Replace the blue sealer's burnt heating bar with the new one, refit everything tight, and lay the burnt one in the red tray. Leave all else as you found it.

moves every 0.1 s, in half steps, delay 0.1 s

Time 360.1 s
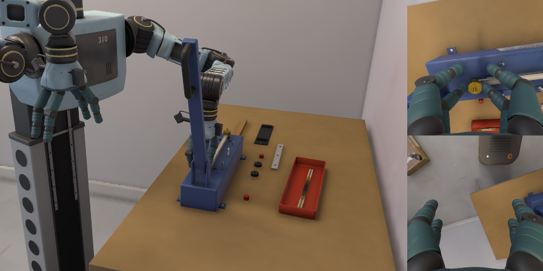C523 R432584463500600500557500582112t519434631i519566631m481566631r481434631e356526452 L502636529494600503540500592035t519525631i519475631m481481633r481518632e513586603

Lm500517495r500483495
Lm500518493r500482493
hold
hold
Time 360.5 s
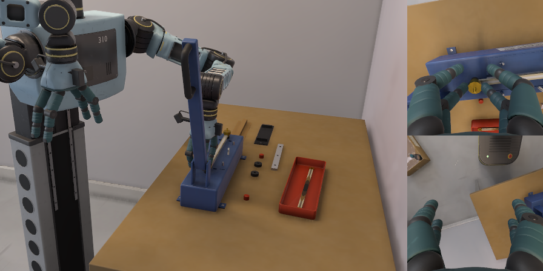C523 R432584463500600500557500582112t519434631i519566631m481566631r481434631e356526452 L502635529494600503540500592035t519525631i519475631m481482633r481517633e513586603

L501500508500546500500
L507500515500594500500
L513500517500630500500
L517500515500640500500
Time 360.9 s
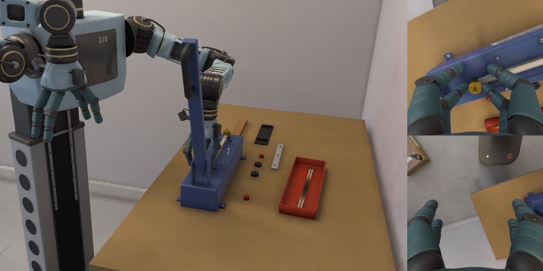C523 R432584463500600500557500582112t519434631i519566631m481566631r481434631e356526452 L502635530495600504568500574035t519525631i519475631m481482633r481517633e513586604

L517500510500642500500e508474499
L518500506500640500500
L520500500500640500500
L520500497500640500500
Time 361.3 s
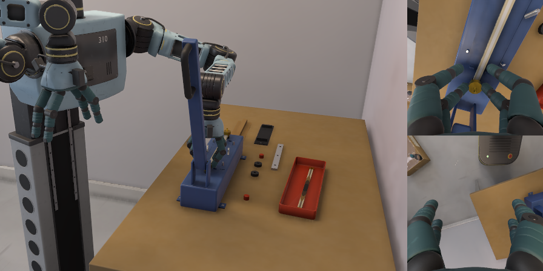C523 R432584463500600500557500582112t519434631i519566631m481566631r481434631e356526452 L506635532500600506600500498035t519525631i519475631m481482633r481518633e515581604

L518500493501642498500
L515500489501642498500
L511500485501642498500
L507500483500642500500
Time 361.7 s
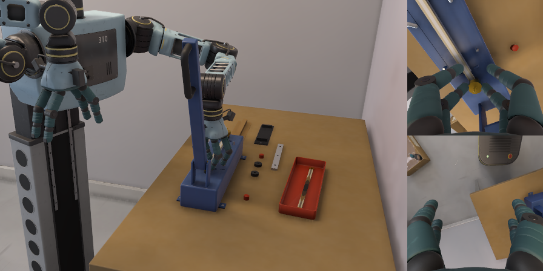C523 R432584463500600500557500582112t519434631i519566631m481566631r481434631e356526452 L509636530505600505564501423035t519525631i519475631m481482633r481518633e515579604

L503500482500642500500
L499500482498634499500
L497500488498594499500
hold
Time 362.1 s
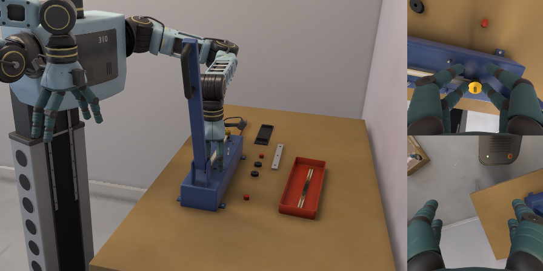C523 R432584462500600500557500582112t519434631i519566631m481566631r481434631e356526452 L511636526507600500486501401035t519525631i519475631m481482633r481518633e516576603

hold
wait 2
L498498503m500503499r500497499
L498496503500494500500m500501500r500499500
L499496509500454500500t500501500i500499500m500499500r500501500
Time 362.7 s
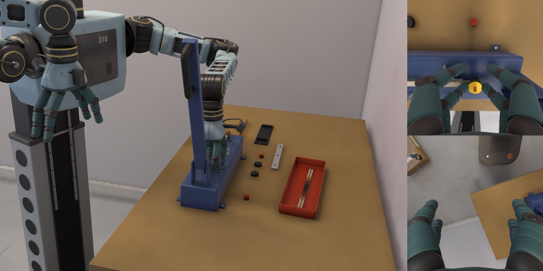C523 R432584463500600500557500582112t519434631i519566631m481566631r481434631e356526452 L510636526507600499474500403035t519525631i519475631m481482633r481518633e516576603

L498496516500408500500t500504500i500496500m500497500r500502500
L497498520500374500500t500502500i500498500r500503499e499504502
L493498522500362500500t500499500i500501500m500497499
L490500520500360500500m500493499r500507499
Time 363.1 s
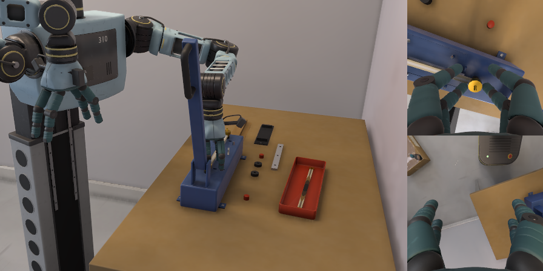C523 R432584463500600500557500582112t519434631i519566631m481566631r481434631e356526452 L510635528507600502518500402039t519528631i519472631m481479633r481521633e516577603

L487500518500360500500m500495499r500505499
L484500515500360500500m500497499r500503499
L482498511500360500500
L478500506500360500500m500500499
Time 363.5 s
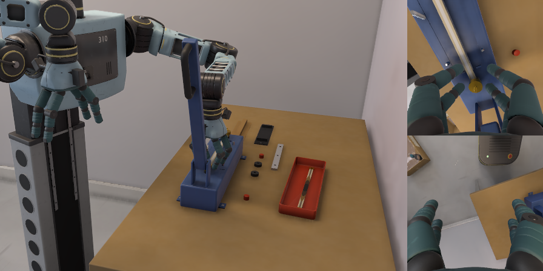C523 R432584463500600500557500582112t519434631i519566631m481566631r481434631e356526452 L508635531503600506586500449035t519526631i519474631m481474632r481526632e515579604

L479500502502358501500
L478500499502358501500
L480500493500360500500
L483502490500360500500e495516496
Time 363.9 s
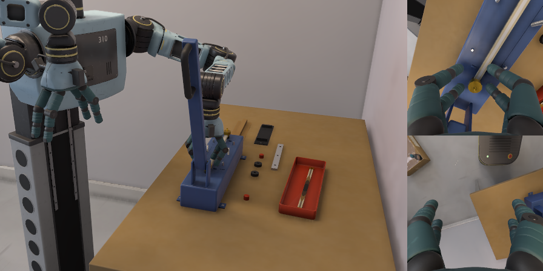C523 R432584463500600500557500582112t519434631i519566631m481566631r481434631e356526452 L504635531498600507595500532035t519526631i519474631m481474631r481526632e514583604

L484504488499368502500r500499500e496514499
L490502490499406502500
hold
hold
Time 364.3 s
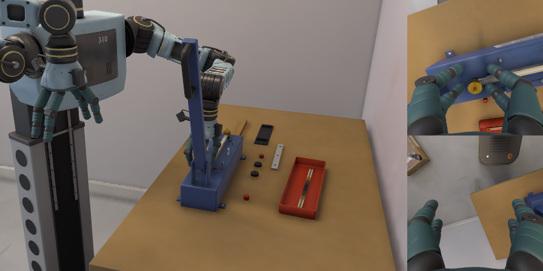C523 R432584463500600500557500582112t519434631i519566631m481566631r481434631e356526452 L502636529493600503546500589035t519526631i519474631m481474631r481526632e513585604

hold
hold
L499500502500500500500m500508500r500493500
Lm500511500r500489500
Lm500511500
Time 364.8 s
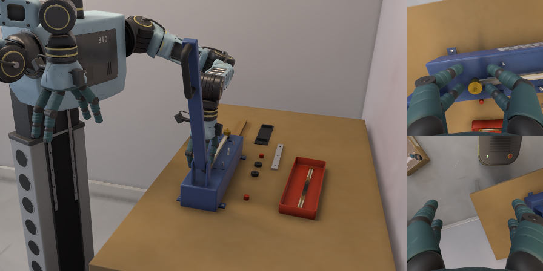C523 R432584463500600500557500582112t519434631i519566631m481566631r481434631e356526452 L502636529493600503540500592035t519526631i519474631m481476631r481524632e513586603

Lr500492499
Lm500509499r500488498
Lm500513497
Lm500514496
Lm500516495
L500500503m500518493
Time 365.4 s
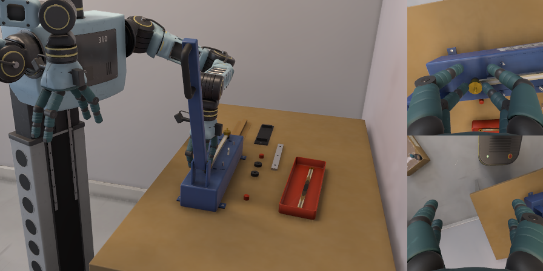C523 R432584463500600500557500582112t519434631i519566631m481566631r481434631e356526452 L501636529493600503540500592035t519526631i519474631m481483632r481519633e513585603

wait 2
L503500510498546499500
L508500516498594499500
L514500518500628500500
L518500516501638498500
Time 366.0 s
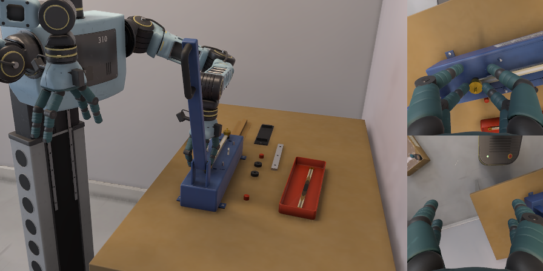C523 R432584462500600500557500582112t519434631i519566631m481566631r481434631e356526452 L502636529494600503553501585035t519526631i519474631m481483632r481519633e514585604

L519500511501640498500
L521500508500642500500
L520500503500642500500
L521498498500642500500
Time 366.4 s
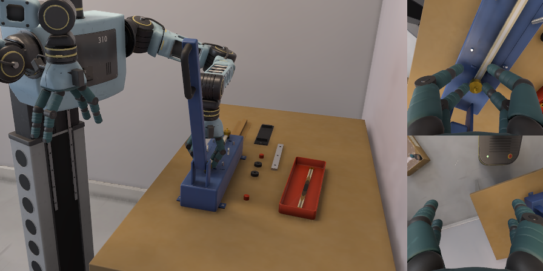C523 R432584462500600500557500582112t519434631i519566631m481566631r481434631e356526452 L505636531499600507600500508035t519526631i519474631m481484632r481519633e515582604

L519500494498640499500
L517498490498636499500m500504498
L513500492500610497500m500506497
L511498495501580498500m500509496
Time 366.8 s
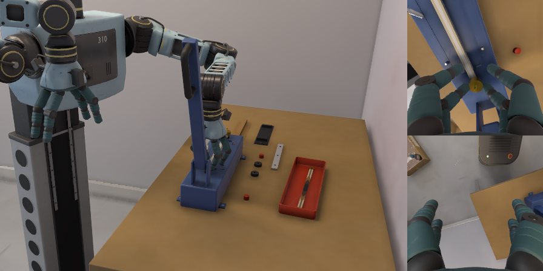C523 R432584462500600500557500582112t519434631i519566631m481566631r481434631e356526452 L508636530504600505572501431035t519526631i519474631m481483632r481519634e515579603

L505498496500558500500m500512495
L501498496500550500500m500515495
L501498496500548500500m500516495
L499498502500498500500
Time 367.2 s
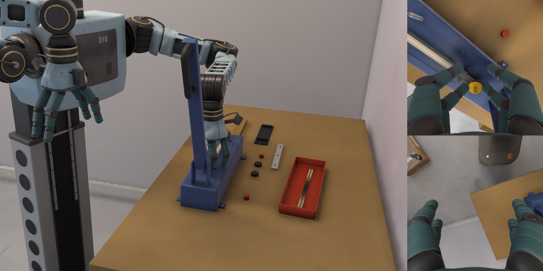C523 R432584463500600500557500583112t519434631i519566631m481566631r481434631e356526452 L510636529506600503537501407035t519526631i519474631m481483631r481519634e516578603

hold
hold
hold
hold
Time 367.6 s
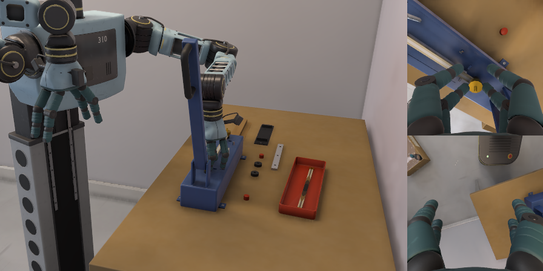C523 R432584463500600500557500582112t519434631i519566631m481566631r481434631e356526452 L510636529506600503537501407035t519526631i519474631m481483632r481519634e516578603

L503500500498516499500
L504500498498534499500
L505500496498548499500
L505500494498552499500
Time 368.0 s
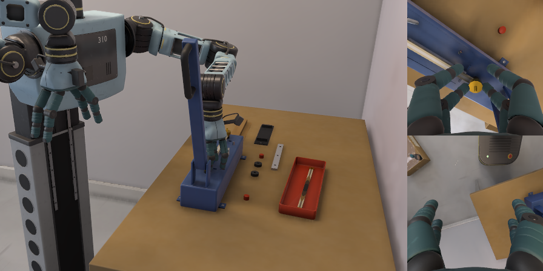C523 R432584463500600500557500582112t519434631i519566631m481566631r481434631e356526452 L510636528506600502529500404035t519526631i519474631m481483632r481519634e516578603

L505500494498552499500
L505500494498552499500m500504499
L503500492500552500500m500506498
L500498493500550500500m500508497
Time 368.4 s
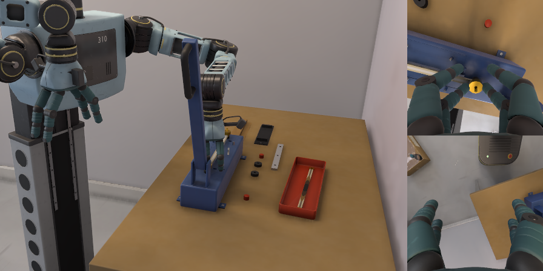C523 R432584463500600500557500583112t519434631i519566631m481566631r481434631e356526452 L510636527507600500498500400035t519526631i519474631m481483632r481519634e516577603

L498498496500536500500m500512496
Lm500515495
Lm500518493
hold
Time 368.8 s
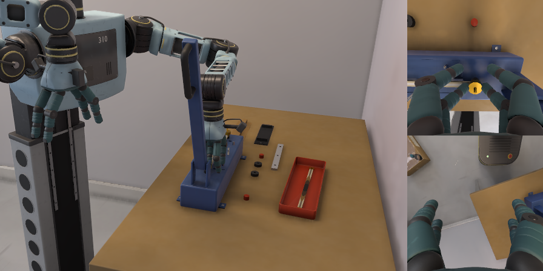C523 R432584463500600500557500582112t519434631i519566631m481566631r481434631e356526452 L511636526507600498475500403035t519526631i519474631m481483632r481518633e516576603

hold
Lt500495500i500504500m500502499r500493497
Lm500494499r500503497
Li500504500m500494499
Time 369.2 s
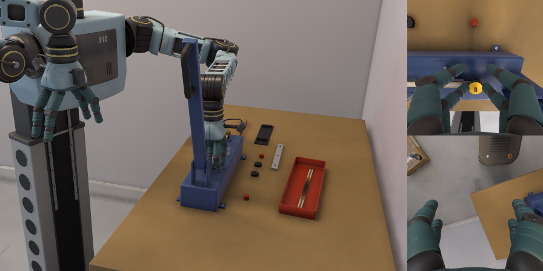C523 R432584463500600500557500583112t519434631i519566631m481566631r481434631e356526452 L511636526507600498475500403031t519523631i519476631m481483632r481519633e516576603

Lm500495499r500503497
Lm500498500r500502499
L499488502500498500500m500501500r500501500
L500476500500494500500r500500501
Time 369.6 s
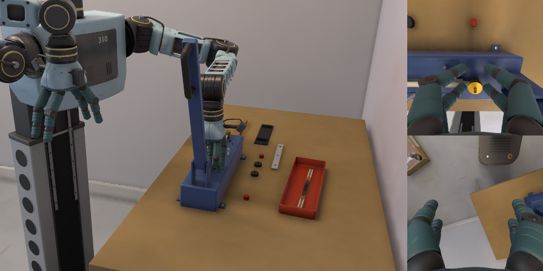C523 R432584463500600500557500582112t519434631i519566631m481566631r481434631e356526452 L510636526507600498474500403026t519521631i519479631m481478631r481522630e516576603

L508462496500478503500r500499501
L517454490499458504500
L530454482500426507500
L543462475499402509500
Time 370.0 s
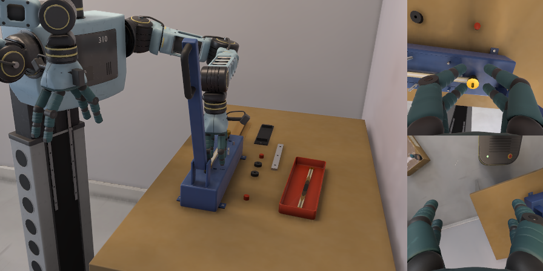C523 R432584463500600500557500582112t519434631i519566631m481566631r481434631e356526452 L512629525505600499491499400026t519521631i519479631m481479631r481521631e516575602

L556482471499386509500
L561502470496380509500
L565524476494378508500
L563540479492380507500
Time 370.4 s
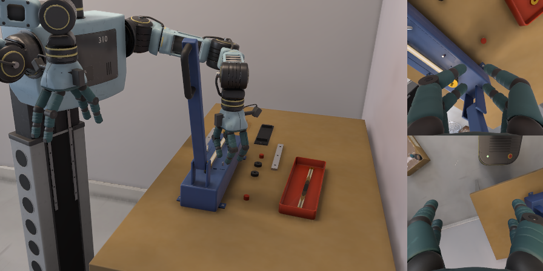C523 R432584462500600500557500582112t519434631i519566631m481566631r481434631e356526452 L521626520500600500548500412026t519521631i519479631m481479631r481521631e516574597

L556556484492392504500
L548572488493410502500
L532590494494442501500
L517598497496468499500
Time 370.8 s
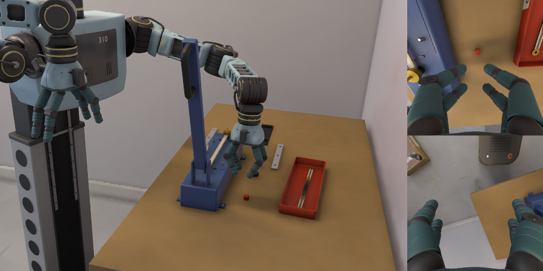C523 R432584463500600500557500583112t519434631i519566631m481566631r481434631e356526452 L532637516498600495594501466026t519521631i519479631m481479631r481521631e515579594

L506586502
L500564503
L498536503
L498516503
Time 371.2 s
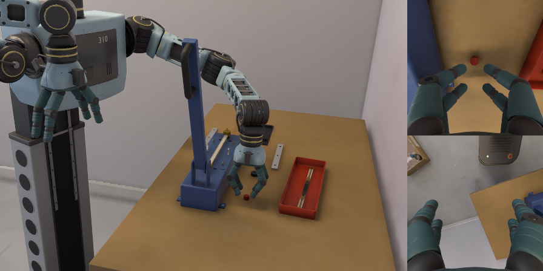C523 R432584463500600500557500582112t519434631i519566631m481566631r481434631e356526452 L533651516498600493597500474026t519521631i519479631m481479631r481521631e513585592

hold
hold
L499500502500500500500
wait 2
L498506503
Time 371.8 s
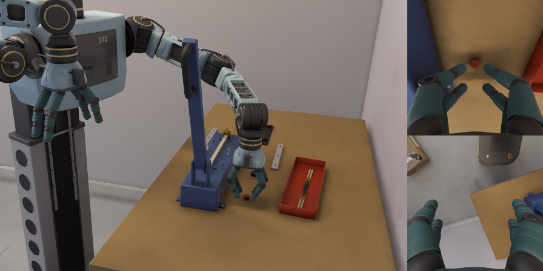C523 R432584463500600500557500582112t519434631i519566631m481566631r481434631e356526452 L533652516498600493597500474026t519521631i519479631m481479631r481521631e512586592

L498514503
L498522503
L499522502
L499516502
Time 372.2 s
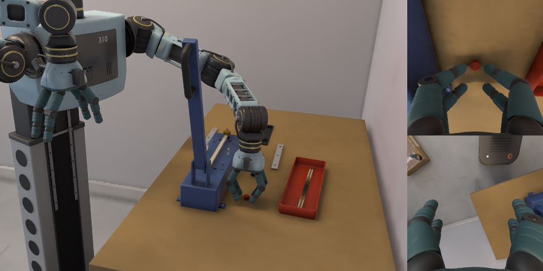C523 R432584463500600500557500582112t519434631i519566631m481566631r481434631e356526452 L533655516498600493597500474026t519521631i519479631m481479631r481521631e512586592

hold
hold
hold
Lt500495500i500505500m500505500r500494500
hold
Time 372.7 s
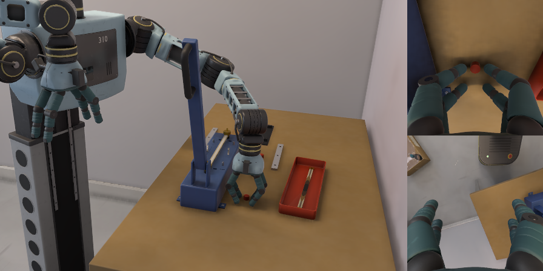C523 R432584463500600500557500582112t519434631i519566631m481566631r481434631e356526452 L533656516498600493597500474025t519521631i519479631m481479631r481521631e512587592

Lt500495500m500505500r500494500
Lt500495500i500505500m500505500r500494500
Lt500495500m500505500r500494500
Lt500495500i500505500m500505500r500494500
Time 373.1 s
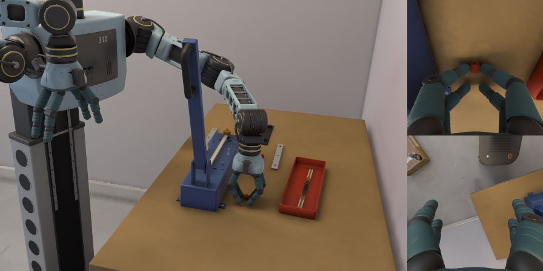C523 R432584463500600500557500582112t519434631i519566631m481566631r481434631e356526452 L533656516498600493597500474014t519515631i519484631m481485631r481514631e512587592

Lt500501500i500499500m500505500r500494500
Lm500505500r500494499
Lt500501499i500500499m500505500
Lm500505500r500497500
